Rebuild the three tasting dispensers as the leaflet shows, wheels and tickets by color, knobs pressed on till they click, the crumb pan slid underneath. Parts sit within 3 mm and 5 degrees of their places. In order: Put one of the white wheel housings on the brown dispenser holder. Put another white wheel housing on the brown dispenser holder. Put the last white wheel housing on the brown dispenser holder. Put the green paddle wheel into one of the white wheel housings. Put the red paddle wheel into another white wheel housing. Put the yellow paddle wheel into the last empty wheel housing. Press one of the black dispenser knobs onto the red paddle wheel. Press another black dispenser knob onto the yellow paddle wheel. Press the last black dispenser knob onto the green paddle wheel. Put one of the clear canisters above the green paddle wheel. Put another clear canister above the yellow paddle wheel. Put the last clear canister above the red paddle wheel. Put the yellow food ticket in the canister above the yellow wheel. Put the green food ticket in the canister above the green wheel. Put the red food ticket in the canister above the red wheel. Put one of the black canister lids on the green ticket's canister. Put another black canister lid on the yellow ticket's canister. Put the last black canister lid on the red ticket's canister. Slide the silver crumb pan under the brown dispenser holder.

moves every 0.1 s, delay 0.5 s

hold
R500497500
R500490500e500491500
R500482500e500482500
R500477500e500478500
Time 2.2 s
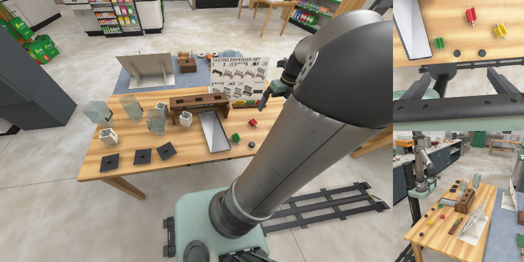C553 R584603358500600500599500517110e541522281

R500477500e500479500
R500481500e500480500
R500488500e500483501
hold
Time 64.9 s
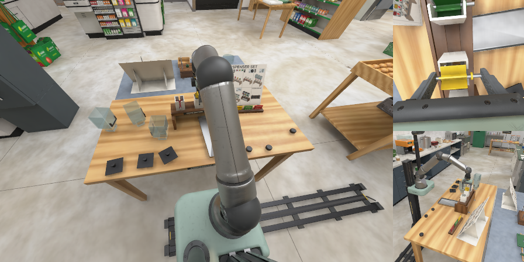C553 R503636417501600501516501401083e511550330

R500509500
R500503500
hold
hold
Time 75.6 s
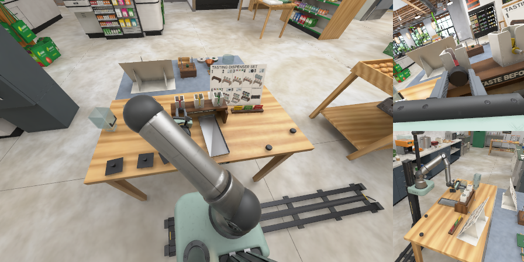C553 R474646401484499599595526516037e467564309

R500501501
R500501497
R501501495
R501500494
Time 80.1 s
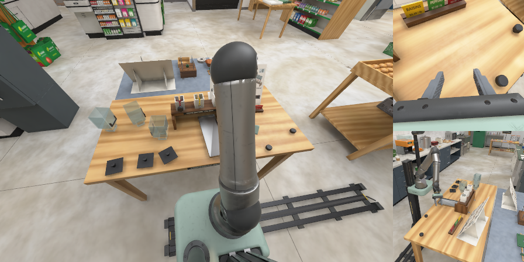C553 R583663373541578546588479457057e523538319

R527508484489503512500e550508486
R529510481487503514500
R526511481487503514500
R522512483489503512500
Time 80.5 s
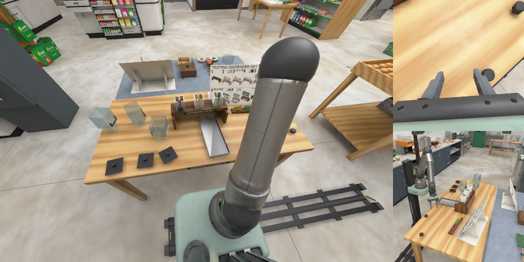C553 R595666367530590531589485457057e547535314

R515512488492502509500
R508510493494501506500
hold
hold
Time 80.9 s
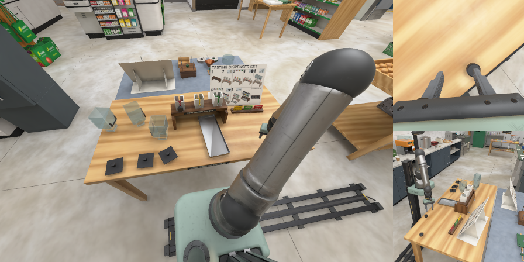C553 R607669360515598514589493456057e568539308

hold
R501513500
R501524500
R500526500
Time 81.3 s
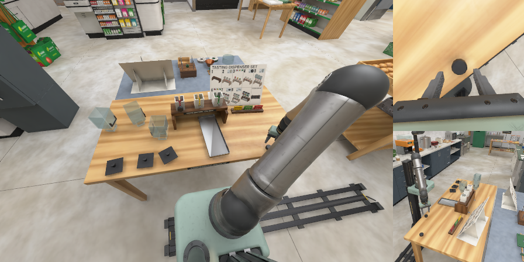C553 R614674354501600500588500453057e579545309

R499522500
R500513500
hold
hold
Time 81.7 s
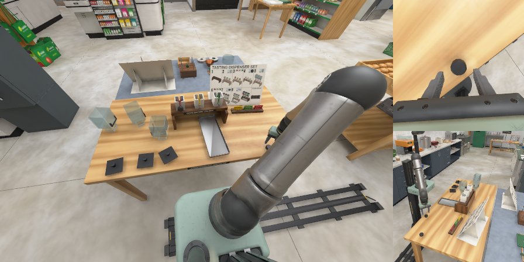C553 R614675355500600500588500453057e580547310

R500500500501500500460
R500500500500500500460
R500500500500500500460
R499501501500500500490
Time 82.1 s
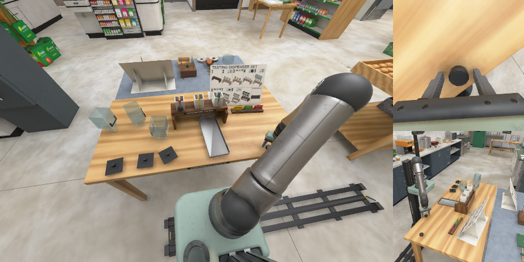C553 R614686354500600500588500453057e584552314

R500500500500500500490
R500500500500500500490
hold
hold
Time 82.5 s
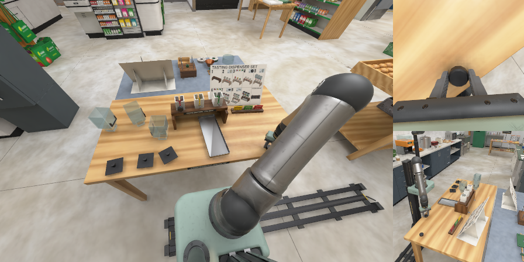C553 R614686354500600500588500453037e584552314

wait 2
R499491501502499498500
R498483504505499495500
R493480510509498491500
R487482515512497488500
R483483518513497487500
R481485518513498486500
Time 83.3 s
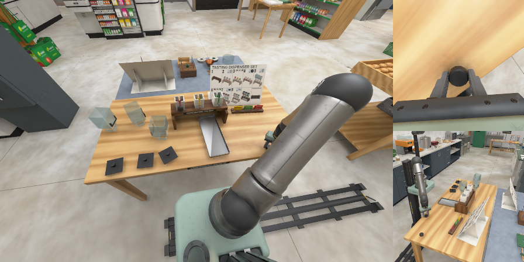C553 R614686354500600500588500453037e584552314

R480487518513498486500
R477488519513497487500
R476487519513497487500
R475488518513497487500
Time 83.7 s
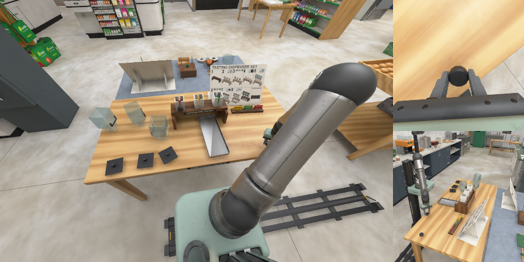C553 R611678359513598513589495456037e575544311

R472488518514497487500
R469487519515496487500
R465486519515496488500
R462487518515495490500
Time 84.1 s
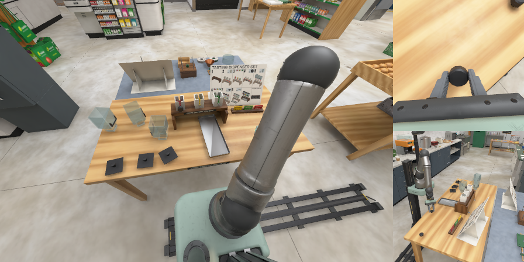C553 R602672367531589533589485457037e555539317

R458487518516494492500
R453487518517493494500
R449487517516491497500
R447487516516490500500
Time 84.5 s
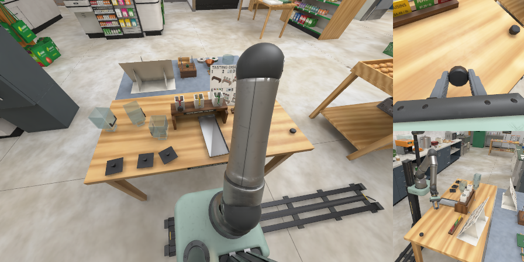C553 R589666375544572553588478458037e533541323

R448488514515489503500
R449489512514488506500
R452490509513487508500
R454491507512487508500
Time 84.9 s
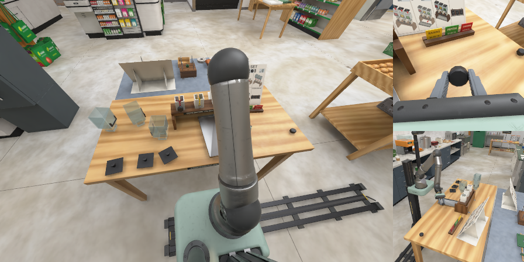C553 R571660383547551572588477459037e517545326

R456491506511487509500
R458491505510487510500
R460492504510487510500
R461492504511488510500
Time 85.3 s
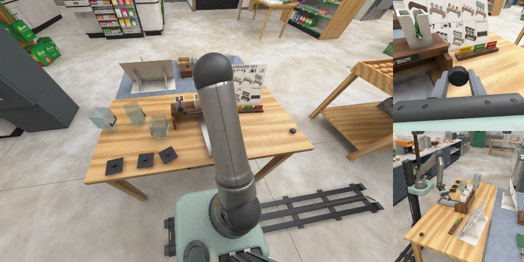C553 R548655389532535588595489470037e509547325

R463493505511488510500
R466493505510488509500
R474494506508491507500
R484496507506494505500
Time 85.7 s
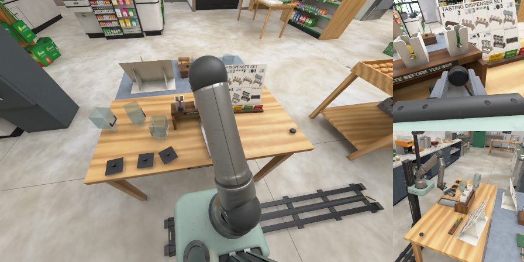C553 R530651391513523596599504486037e507549327

R493498505504496503500
R499500502501499501500
hold
R500500500500500500500
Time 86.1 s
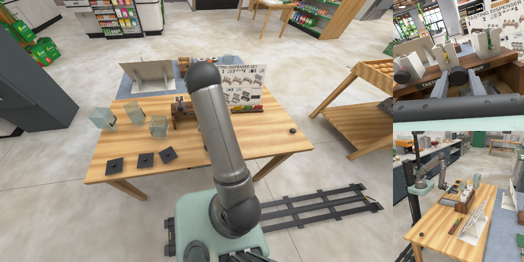C553 R511647393490506599597521509037e504554331

R500500502
R498500510
R496500519
R496501522e497502500
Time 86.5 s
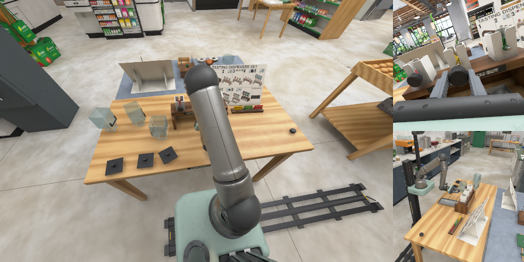C553 R507646395484500599595525516037e503557333

R497500521
R497499519
R498500516
R498500513
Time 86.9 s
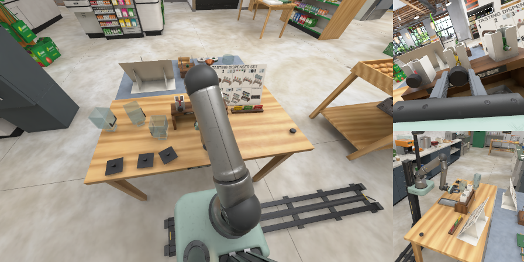C553 R507646396484500599595525516037e503557333

R498500511
R499500506
hold
hold
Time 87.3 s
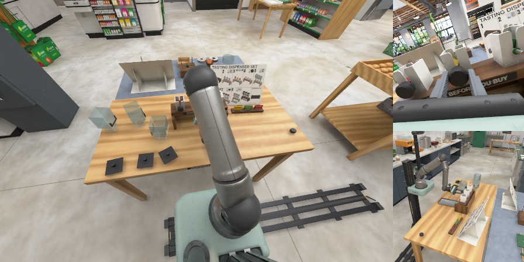C553 R505646406484499599595525516037e503558334

R499501501
R500501497
R501501495
R501500494
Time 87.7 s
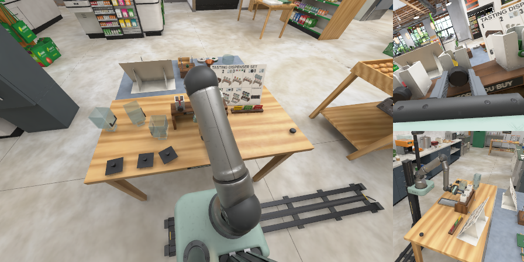C553 R504646410484499599595525516037e503558335

hold
hold
R500500501
R499500504500500500510
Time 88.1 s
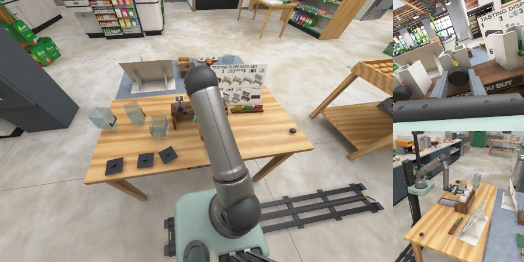C553 R505646409484500599595525516037e503558334

hold
hold
hold
hold
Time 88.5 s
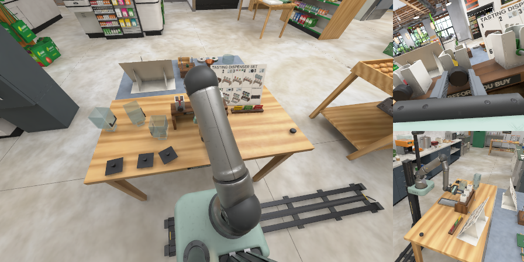C553 R505646408484499599595525516037e503558334

hold
R502501488
R506501476499501499500
R516501474496504496500
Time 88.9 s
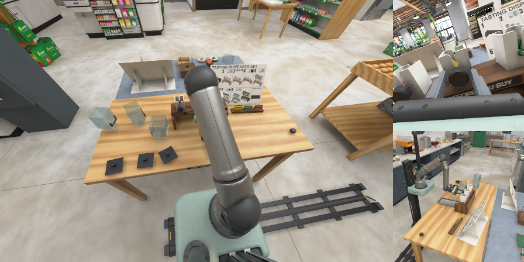C553 R504646409484499599595525516047e503558334

R527503479492508494500
R537506485490511492500
R544506488490512491500
R549506491489513491500
R552507493489513491503
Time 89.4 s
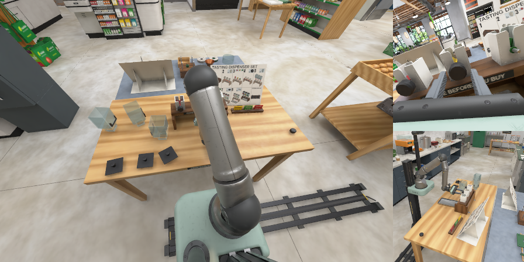C553 R507647402485501599596524514047e503557333

R553507494489513491500
R555507494489514491500
R557506494489514492500
R557507495489513494503e511496500
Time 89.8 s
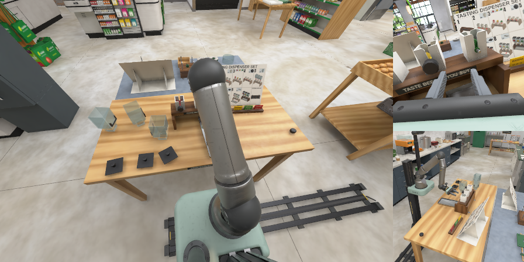C553 R524649396503517599599513495047e506551329

R558507495488512496500e514497501
R558507496488510497500e517497501
R557507496488510499500e521498501
R556508496487509501503e524497501
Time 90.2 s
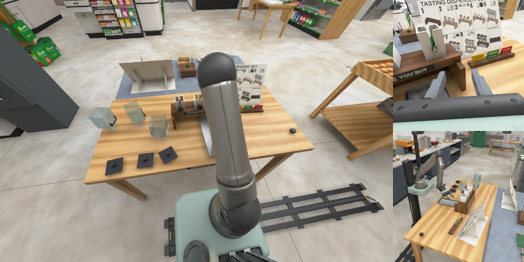C553 R548652393525531592597496474050e512547327

R556508496487508504500
R555509496486507506500
R554509497486507508500
R552509497486506510500
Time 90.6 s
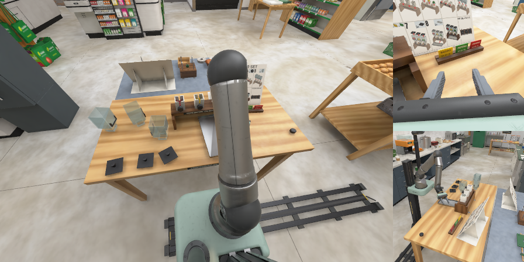C553 R574655391542544579590485460053e519546327

R548510496486505511500
R544509495486505511500
R540508496487504512500
R538507497488504512500
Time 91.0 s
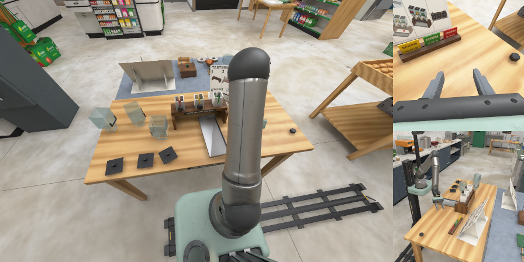C553 R599659390547562563587481453056e532545328

R538507497488504513500
R535509497487503514500
R535509496487504514500
R534509496487504514500
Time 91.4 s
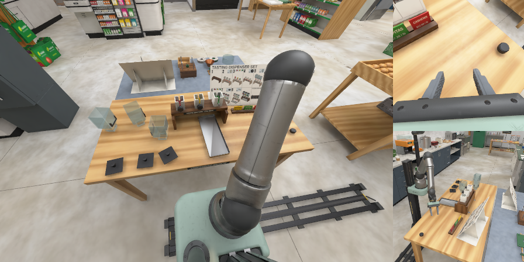C553 R617663389541578547585485450056e554545324

R532511497487503514500
R531513497488503513500
R523513497490503511500
R514512497492503508500
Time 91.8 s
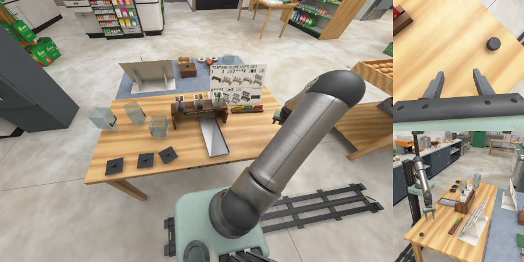C553 R636667387525594525585492447056e581551316

R507507499496502504500
R502503500
R500500500500500500500
hold
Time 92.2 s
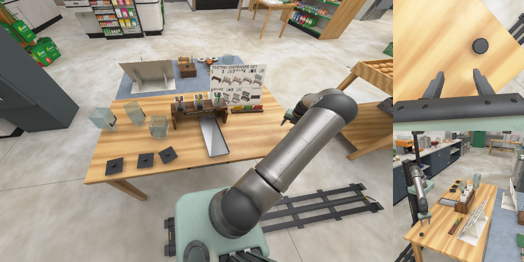C553 R650672386506600506583498444056e596569318

hold
B500494500
B500481500
B500468500
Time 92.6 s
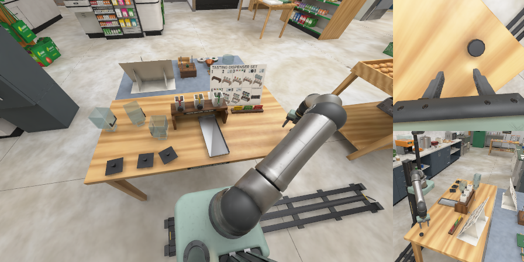C553 R652674386500600500581500442056e600579321

B500464500
B500473500
B500489500
hold
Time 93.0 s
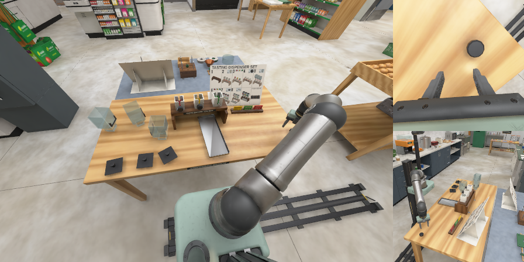C553 R653674386500600500581500442056e600579321

hold
hold
hold
R500500500500499500500
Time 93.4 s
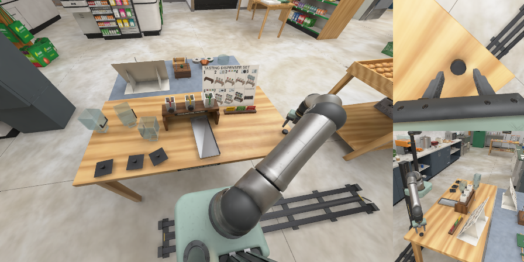C553 R652675386500600500581500442056e599579321

R500503500500496500500
R501506500500493500500
R501513500500491500500
R500519500500492500500
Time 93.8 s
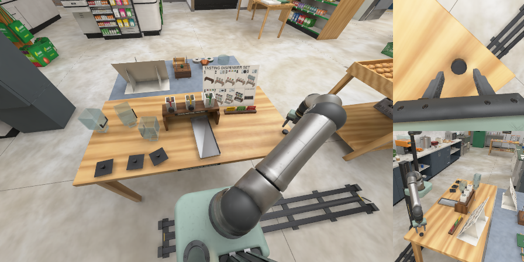C553 R652675386500600500581500442056e600579321

R500522500
R500521500500499500500
R500513500
hold
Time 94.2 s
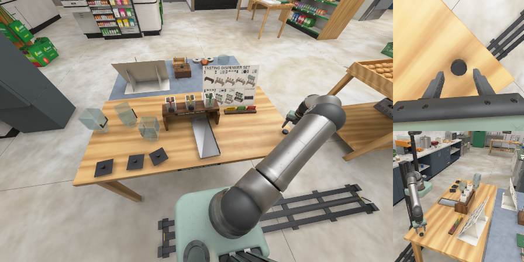C553 R653676386500600500585500447056e601580321

hold
R500500500500500500460
R500500500500500500460
R500500500500500500460
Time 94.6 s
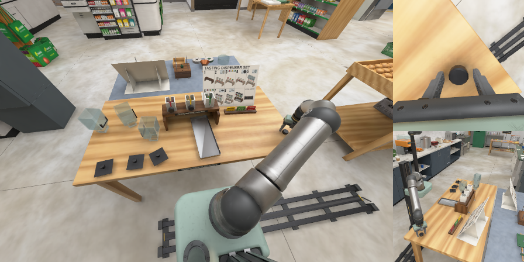C553 R653686386500600500588500453056e602585322

R500500500500500500490
R500500500500500500490
R500500500500500500490
hold
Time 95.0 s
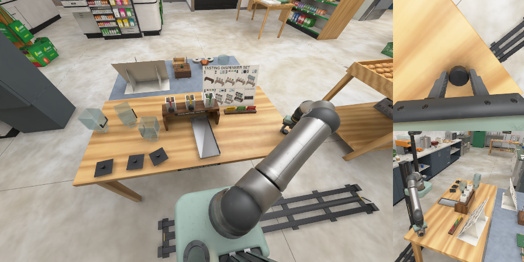C553 R653686386500600500588500453037e602586323

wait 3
R498490500503499499500
R493480501506498497500
R481475502510498494500
R468477504514497493500
R461480503516496492500
R459483502516496492500
R456485503516496493500
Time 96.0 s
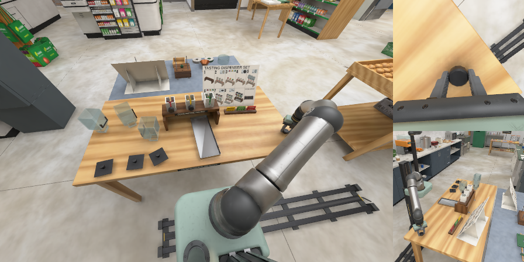C553 R652685386501600502589500454037e602584321

R454486504517496493500
R453486504517496493500
R451486504517496494500
R450487503517496495500
